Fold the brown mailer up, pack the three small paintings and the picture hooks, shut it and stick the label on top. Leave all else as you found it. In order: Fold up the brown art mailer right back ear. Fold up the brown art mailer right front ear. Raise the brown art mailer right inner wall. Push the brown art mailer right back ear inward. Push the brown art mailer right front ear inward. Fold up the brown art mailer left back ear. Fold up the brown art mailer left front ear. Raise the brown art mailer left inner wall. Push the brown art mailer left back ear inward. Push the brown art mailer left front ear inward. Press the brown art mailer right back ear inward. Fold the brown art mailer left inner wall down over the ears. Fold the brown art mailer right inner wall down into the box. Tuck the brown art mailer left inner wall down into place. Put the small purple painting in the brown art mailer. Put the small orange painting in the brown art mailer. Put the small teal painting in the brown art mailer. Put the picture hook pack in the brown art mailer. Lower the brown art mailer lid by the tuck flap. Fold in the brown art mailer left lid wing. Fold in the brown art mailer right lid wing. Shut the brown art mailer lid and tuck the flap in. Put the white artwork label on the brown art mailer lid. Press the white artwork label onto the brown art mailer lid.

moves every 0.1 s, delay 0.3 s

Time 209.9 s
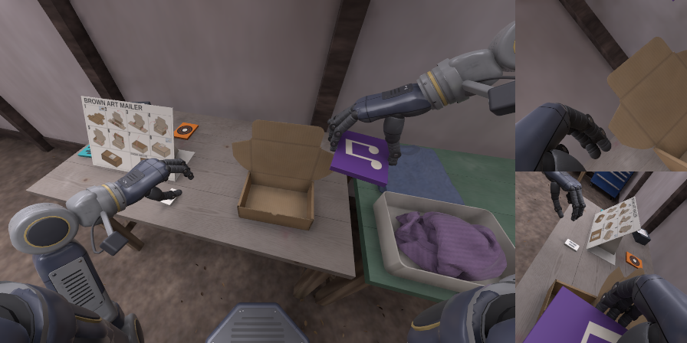C548 R549562323492600498410493542095t517475617i522585626m504585626r488584621l472611597e622555268 L451591322533582547454557432034t514478624i523429626m507429626r490460566l478461560e426630244 E500548

hold
hold
hold
R496505500500504500500
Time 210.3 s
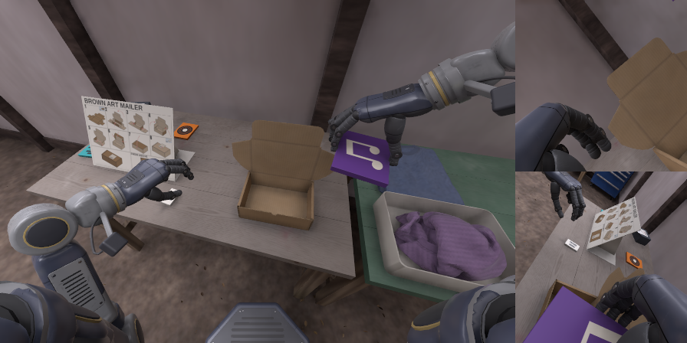C548 R549562322492600498410493542095t517475617i522585626m504585626r488584621l472611597e622555269 L451590322533582547454557432034t514478624i523429626m507429626r490460566l478461560e426630245 E500548

R492513503500509500500
R486524508500516500500
R482534512500522500500e502502495
R479539514501525500500e502497496
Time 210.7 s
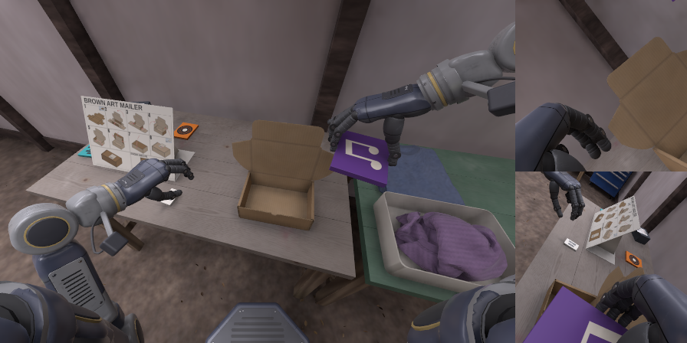C548 R549563323492600498411494544095t517475617i522585626m504585626r488584621l472611597e622555268 L451590322533582547454557432034t514478624i523429626m507429626r490460566l478461560e426630244 E500548

R477541515501527500500
R476542515500527500500
R477542515500527500500
R477542515501528500500
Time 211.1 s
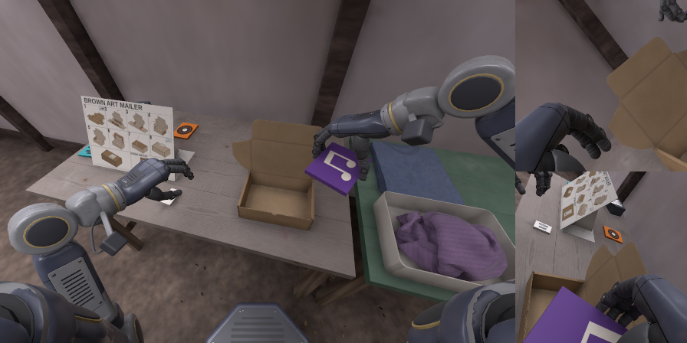C548 R542577328492600500428494569095t517475617i522585626m504585626r488584621l472611597e622556267 L451590322533582547454557432034t514478624i523429626m507429626r490460566l478461560e426630245 E500548

R476542515501528500500
R476541515501527500500
R477541516501527500500
R478540515501527500500e456521546
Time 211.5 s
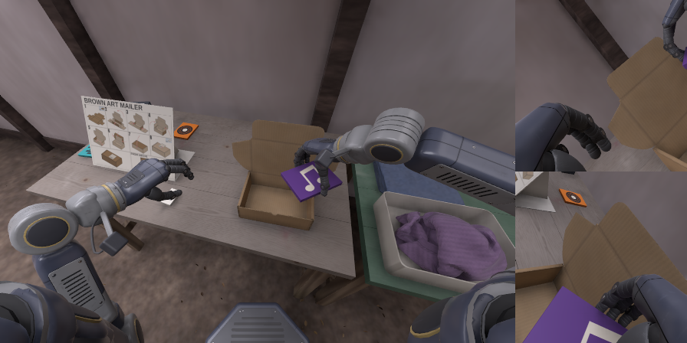C548 R532595335493600503461494592095t517475617i522585626m504585626r488584621l472611597e618552277 L451590322533582547454557432034t514478624i523429626m507429626r490460566l478461560e426630245 E500548

R479537513501525499500e456521540
R484528510501519499500e464517528
R490518506501512499500
R496508502500506500500
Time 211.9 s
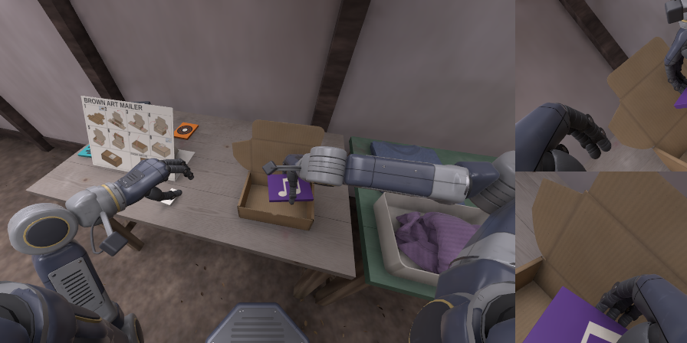C548 R522613342494600506500494600095t517475617i522585626m504585626r488584621l472611597e602558297 L451590322533582547454557432034t514478624i523429626m507429626r490460566l478461560e426630245 E500548

hold
hold
hold
hold
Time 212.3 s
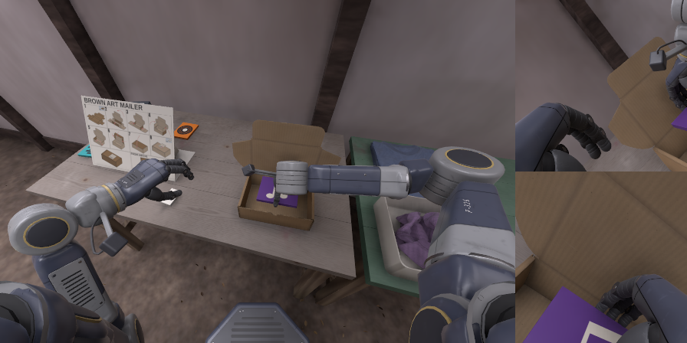C548 R517623346496600508520493598095t517475617i522585626m504585626r488584621l472611597e591564306 L451590322533582547454557432034t514478624i523429626m507429626r490460566l478461560e426630244 E500548

hold
hold
R501499499
hold
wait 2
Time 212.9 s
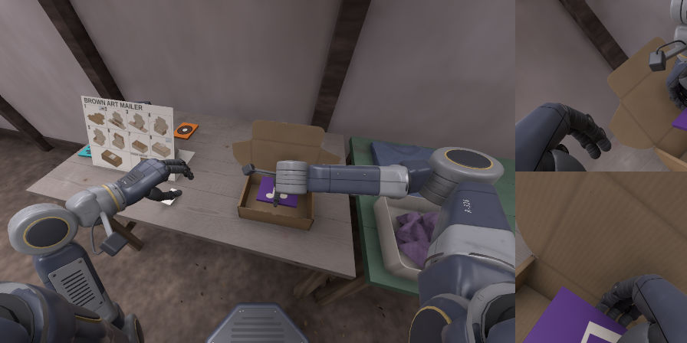C548 R517623346496600507520494598095t517475617i522585626m504585626r488584621l472611597e591564306 L451590322533582547454557432034t514478624i523429626m507429626r490460566l478461560e426630244 E500548

R500504501
R500511503
R500519505
R500525505
R501530503e495514500
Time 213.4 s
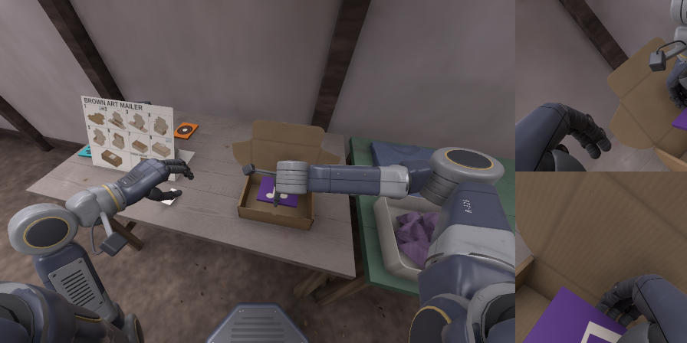C548 R517623346496600507520494598095t517475617i522585626m504585626r488584621l472611597e591565306 L451590322533582547454557432034t514478624i523429626m507429626r490460566l478461560e426630244 E500548

R501532501e496515499
R500531500e495516499
R500528499e495514499
R500522498
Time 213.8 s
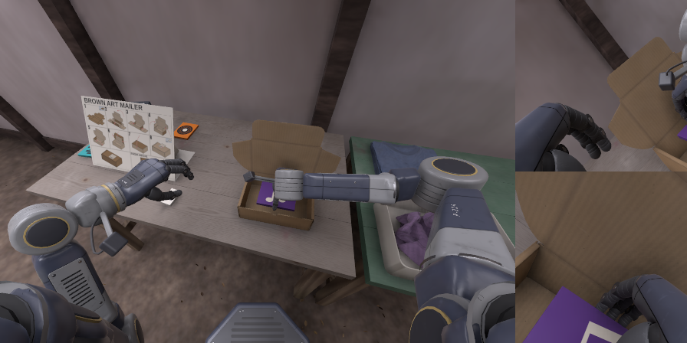C548 R517634348496600507520494598095t517475617i522585626m504585626r488584621l472611597e590570305 L451590322533582547454557432034t514478624i523429626m507429626r490460566l478461560e426630244 E500548

R500516499
R500510499
R500506499
hold
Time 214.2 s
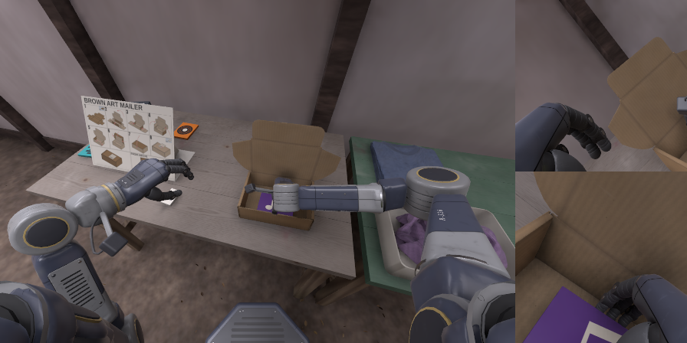C548 R517647348496600507520494598095t517475617i522585626m504585626r488584621l472611597e589577305 L451590322533582547454557432034t514478624i523429626m507429626r490460566l478461560e426630244 E500548

hold
Rt498505502i500493500m500495500r500502500
R500500498t499502501i500498500m500498500r500501500
R500500497t499499500i500501500m500501500l500501499
